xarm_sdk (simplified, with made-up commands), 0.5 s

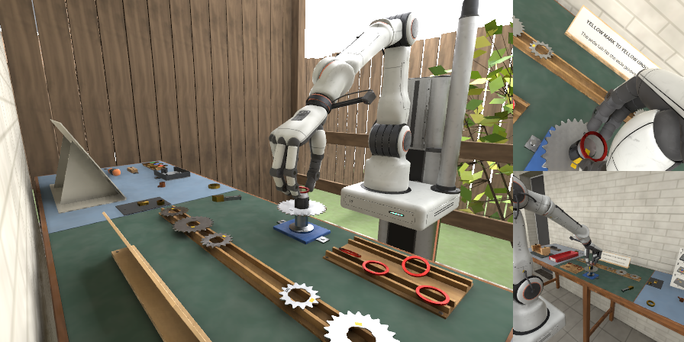R 573 53 115, 0 0 -100, 100 0 0, 39, tips 22 37 176, 34 97 178, 9 97 178, -15 60 83, -31 59 75. Base. Camera 1059 499 302, -60 -77 -22, -78 62 -2
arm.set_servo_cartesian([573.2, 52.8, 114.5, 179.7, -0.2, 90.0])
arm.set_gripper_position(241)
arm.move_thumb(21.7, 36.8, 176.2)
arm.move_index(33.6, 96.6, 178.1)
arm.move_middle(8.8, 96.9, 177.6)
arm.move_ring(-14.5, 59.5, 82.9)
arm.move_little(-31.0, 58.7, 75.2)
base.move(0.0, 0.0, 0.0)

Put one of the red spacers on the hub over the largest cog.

arm.set_servo_cartesian([571.7, 56.6, 102.3, 179.7, -0.1, 90.0])
arm.set_gripper_position(151)
arm.move_thumb(21.6, 41.0, 175.5)
arm.move_index(33.4, 95.3, 177.8)
arm.move_middle(8.7, 94.0, 176.8)
arm.move_ring(-14.8, 60.0, 82.8)
arm.move_little(-29.8, 57.8, 75.8)
base.move(-0.2, 0.0, 0.0)
